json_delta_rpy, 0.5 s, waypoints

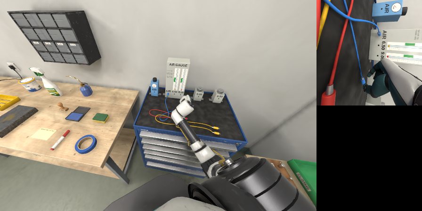R 469 -498 30, -1 -77 -64, 100 -5 5, 12, tips 15 28 124, 15 65 125, 7 44 74, -10 40 66, -22 40 59. Base. Camera 66 -41 574, 64 -32 -70, -44 -90 0

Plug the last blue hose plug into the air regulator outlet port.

{"arm": {"position": {"x": -0.4, "y": -13.1, "z": -16.2}, "rotation": {"roll": 0.0, "pitch": -0.1, "yaw": -0.2}, "thumb": {"thumb_x": 0.1, "thumb_y": -0.2, "thumb_z": 0.1}, "index": {"index_x": -0.2, "index_y": 0.1, "index_z": -0.2}, "middle": {"middle_x": -0.1, "middle_y": -0.7, "middle_z": -0.5}, "ring": {"ring_x": 0.0, "ring_y": 0.0, "ring_z": 0.1}, "little": {"little_x": 0.4, "little_y": 0.0, "little_z": 0.1}}}
